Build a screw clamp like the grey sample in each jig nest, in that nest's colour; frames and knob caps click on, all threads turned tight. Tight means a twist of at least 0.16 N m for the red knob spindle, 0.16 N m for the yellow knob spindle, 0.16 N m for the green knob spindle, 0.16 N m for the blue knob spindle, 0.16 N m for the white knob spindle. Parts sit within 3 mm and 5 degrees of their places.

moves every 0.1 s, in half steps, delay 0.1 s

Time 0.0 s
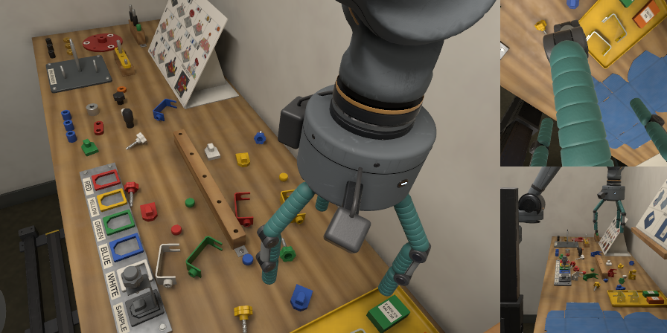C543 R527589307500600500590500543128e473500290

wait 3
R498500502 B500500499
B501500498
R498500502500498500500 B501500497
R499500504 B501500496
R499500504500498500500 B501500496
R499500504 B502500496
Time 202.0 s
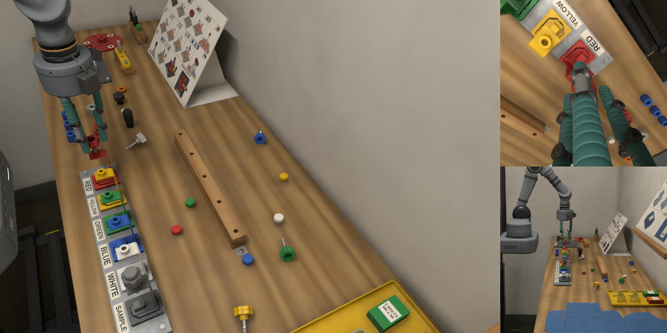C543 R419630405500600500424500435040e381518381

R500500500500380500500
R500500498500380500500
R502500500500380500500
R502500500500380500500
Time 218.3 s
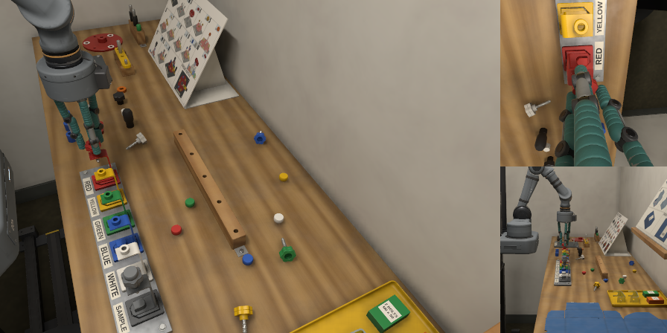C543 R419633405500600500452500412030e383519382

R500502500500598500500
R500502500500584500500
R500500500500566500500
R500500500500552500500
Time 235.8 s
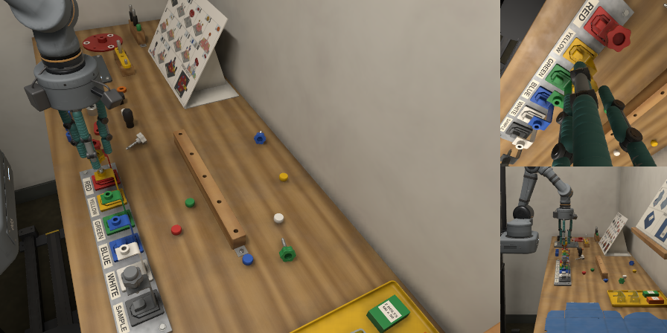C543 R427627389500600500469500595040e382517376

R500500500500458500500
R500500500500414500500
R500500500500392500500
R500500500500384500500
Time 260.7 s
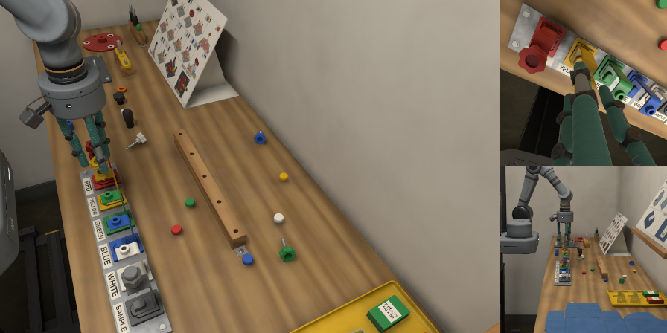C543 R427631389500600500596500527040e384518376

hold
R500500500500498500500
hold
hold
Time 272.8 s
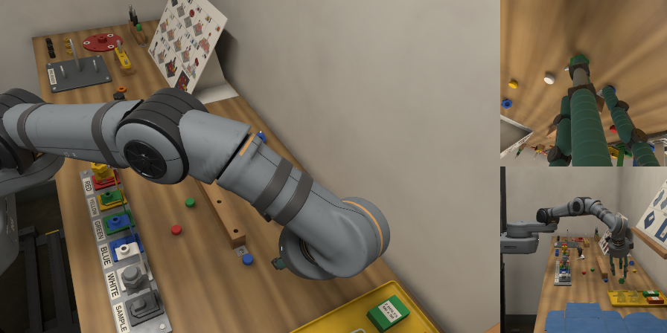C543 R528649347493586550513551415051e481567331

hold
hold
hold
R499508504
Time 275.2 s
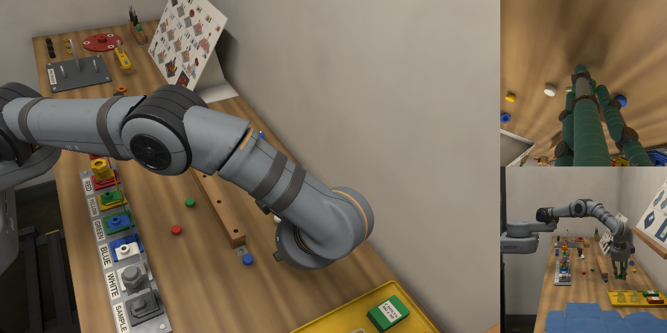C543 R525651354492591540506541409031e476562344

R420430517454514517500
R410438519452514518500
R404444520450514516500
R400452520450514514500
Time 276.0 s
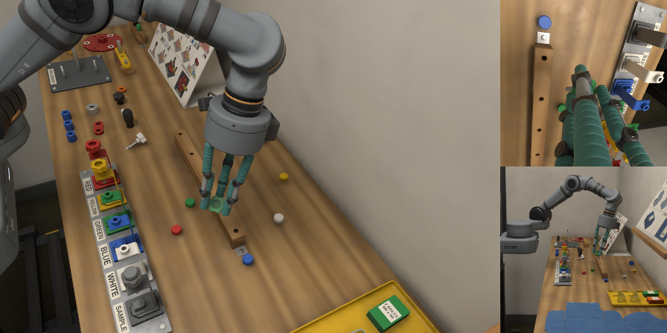C543 R486627363479595477484473405031e443538378

R390472524454512503500e431492564
R389474526456510503500e430490558
R387476526458510501500e432492554
R387480528462510500500e435498549
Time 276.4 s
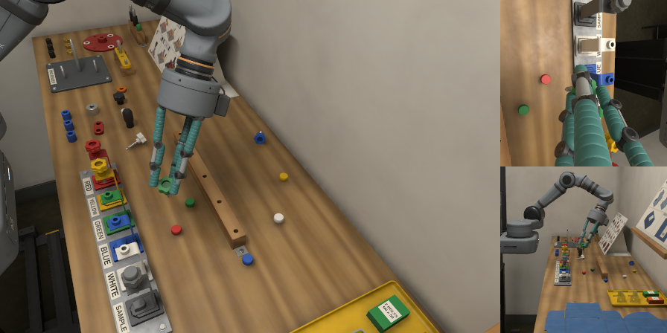C543 R465621367475585453477448418031e431536388

R389486528465508499500
R399496524476504500500
R414508522488502500500
R449520512
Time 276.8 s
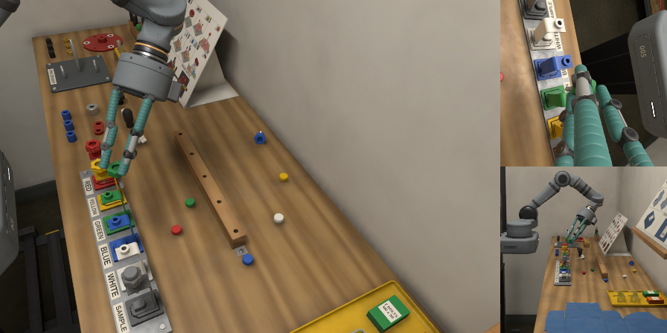C543 R442618373474572435473430434031e417535397

R483526505500502502500
R498520502
hold
hold
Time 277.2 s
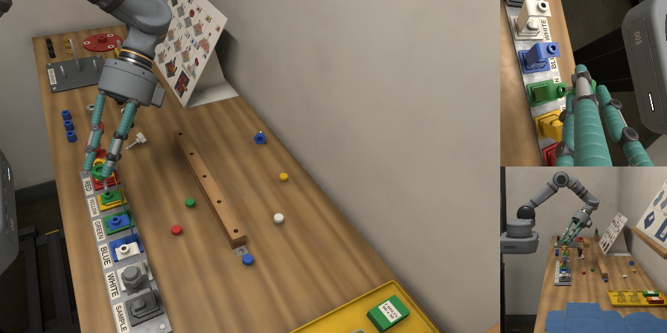C543 R436623375473570434473429435031e414536399

hold
R500502500500500500507
R500506500
R500508498
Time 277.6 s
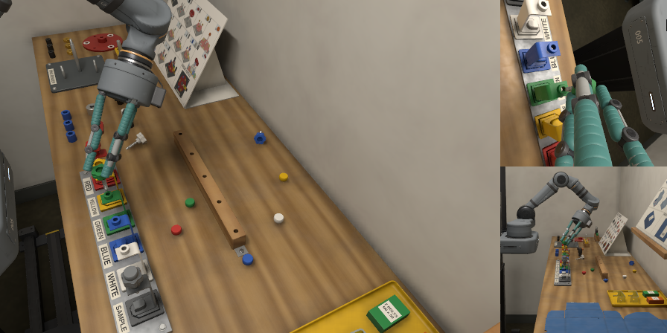C543 R436623375473571435472429435032e414536399

R498510498
R500512498
R500512500
R500510500
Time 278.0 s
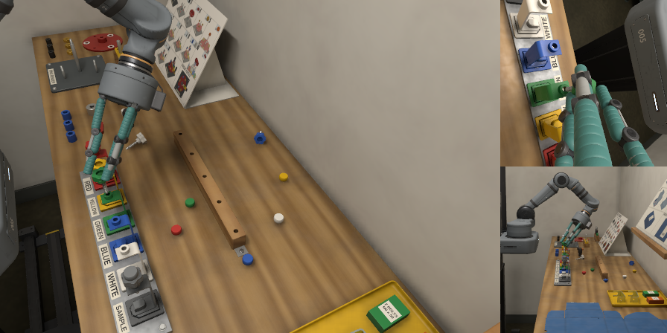C543 R435625374473570434472429435032e415538399

R500508500
hold
R500500500
hold
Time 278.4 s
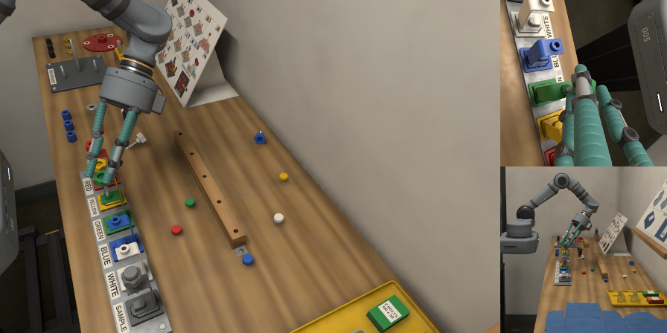C543 R436626374473571435472429435032e415538399

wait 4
R500500500500500500511
hold
hold
hold
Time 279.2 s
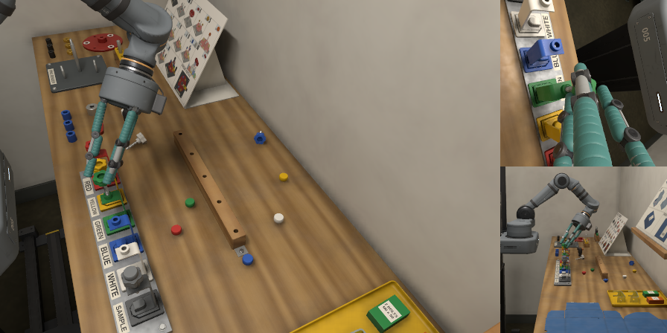C543 R436626374473571435472429435039e415538399

hold
R504490510502498502500
R507478521507494505507
R509474519522478513500
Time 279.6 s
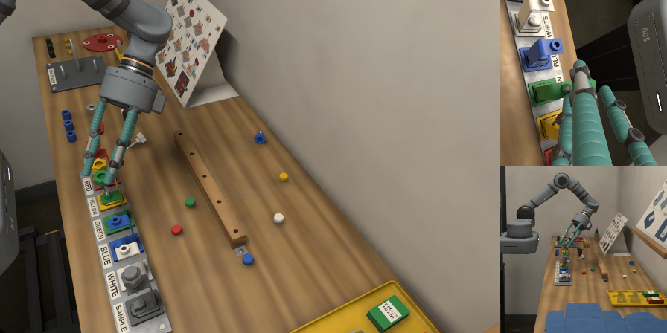C543 R436626375473571435473429435043e415538399

R503482508540456524500
R497486496551438528500
R497490494555430526500
R497492496556424521500
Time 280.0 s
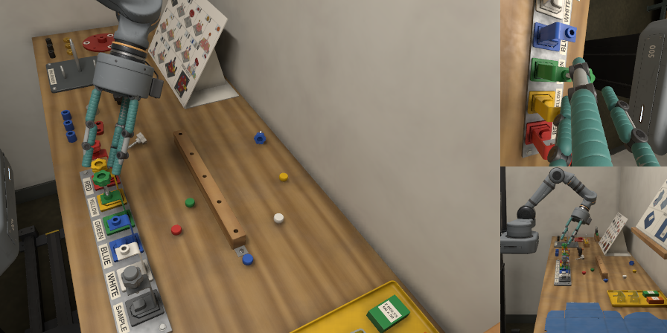C543 R437621377480585451512452413050e404526389

R497492494553422518500
R497492492549418512500
R496494490545418505500
R496496490540422500500
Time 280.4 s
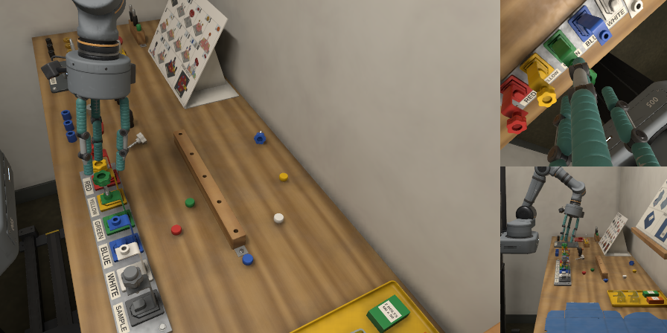C543 R436620376492597479566490425050e390518377

R496496488534430495500
R496500490523450494500
R497508492510474496500
R499508496502490500500
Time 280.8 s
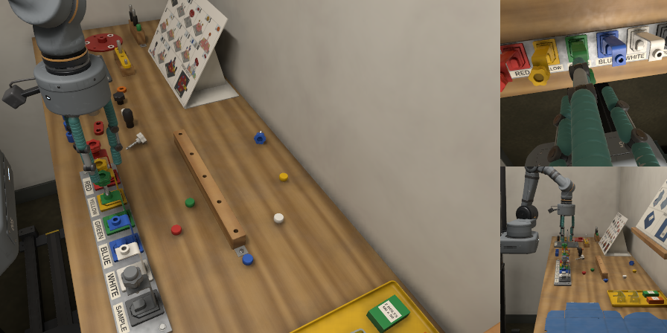C543 R435619374500600499590500457050e384516373

hold
hold
R498508498500464500500e503506491
R498518498500426500492
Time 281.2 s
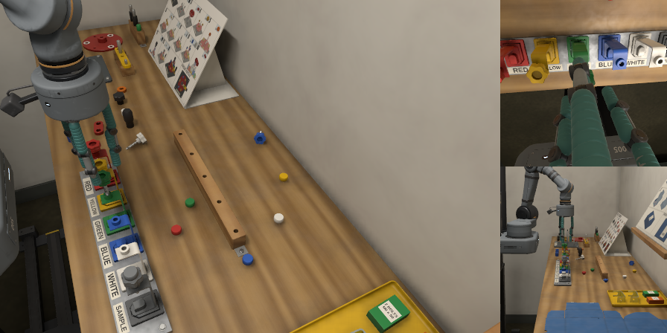C543 R435620373500600500593500464050e384517372

R497524496500412500500
R500528500498412500500
R502522500498410500500
R500510500500418500485
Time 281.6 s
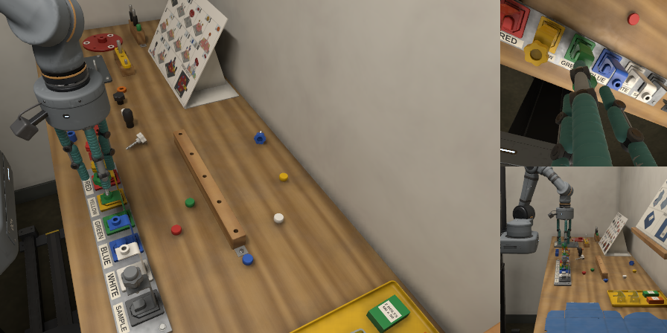C543 R435625373500600500598500520042e386518372

R500502500500448500500
R500500500
hold
hold
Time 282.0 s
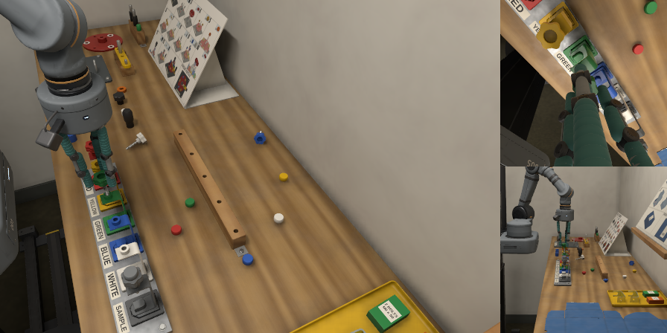C543 R435626373500600500582500557033e387518372

R500500500500500500492
R500500500500506500500
R500500500500540500504
R500500500500576500500
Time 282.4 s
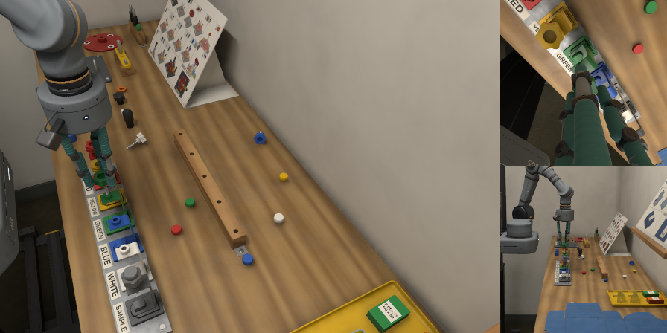C543 R435626373500600500583500555032e387518372

R500500500500598500500
R500502500500606500500
R500502498500612500500
R500502498500612500500
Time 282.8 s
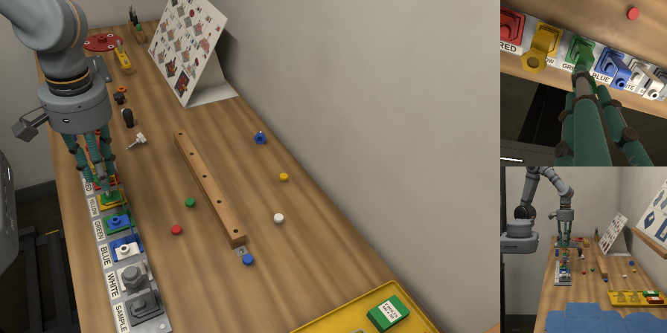C543 R435626373500600500600500492032e387518372

R500502500500612500500
R500502500498610500500
R500502498498610500500e498502498
R500502498498612498500
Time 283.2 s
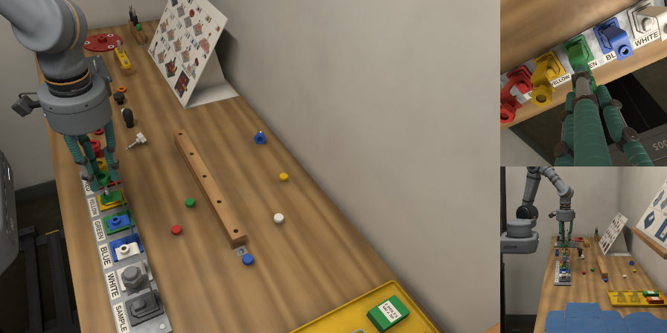C543 R435627373499600500561501421032e388517373

R500502498498612498500
R500502498500610500500
R502502498500612500500
R500502500500612500500
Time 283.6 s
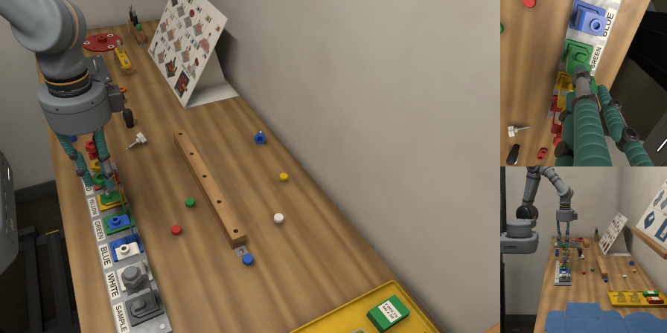C543 R435627373500600500482500402032e388517373

R500502500498612500500
R500502500498612500500
R500502498498610500500
R500502498500612500500
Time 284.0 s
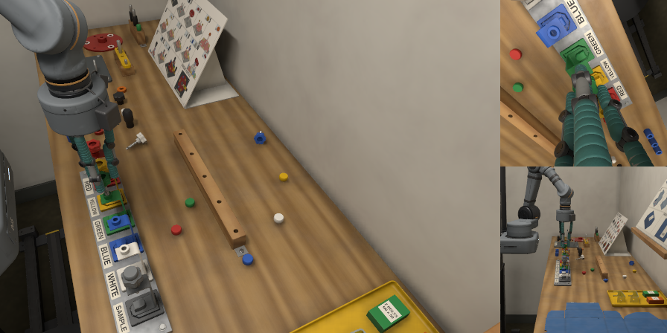C543 R435627373500600500410500456032e388517374

R500502498500612500500
R500502498498612500500
R500502500498610500500
R500502500498612500500
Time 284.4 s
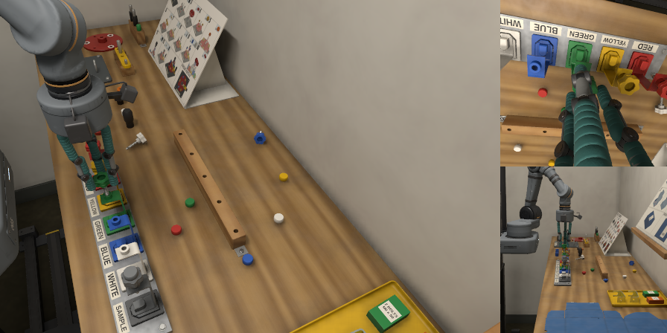C543 R435627373500600501404500527032e389516374

R500502498498612500500
R500502498498610500500
R500502498498604500500
R500502498498592502510
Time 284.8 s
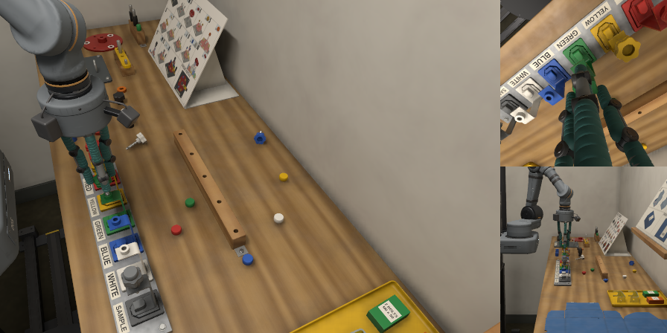C543 R435627373500600501455500589032e389516374

R500500498500560502508
R500500500500524500500
hold
R500500500498500500500
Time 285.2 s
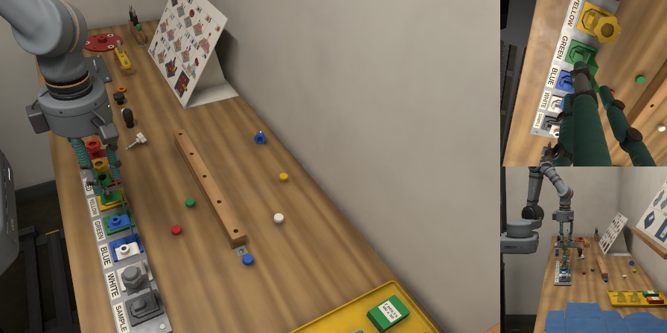C543 R435628373500600501499499600040e389516374

R500500500
R500500500500500500500
R500500500
hold
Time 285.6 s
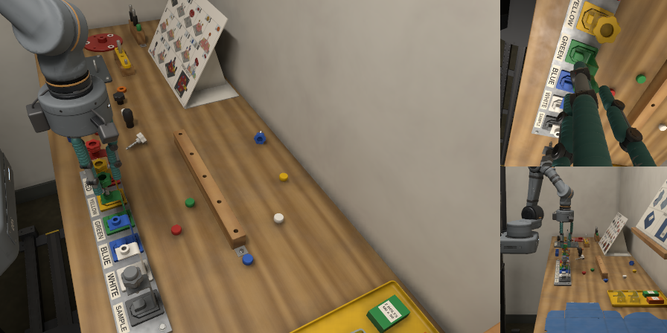C543 R435628373500600500499500600040e389516374

hold
R500500500500458500500
R500500500500414500500
R500500500500392500500e497504496
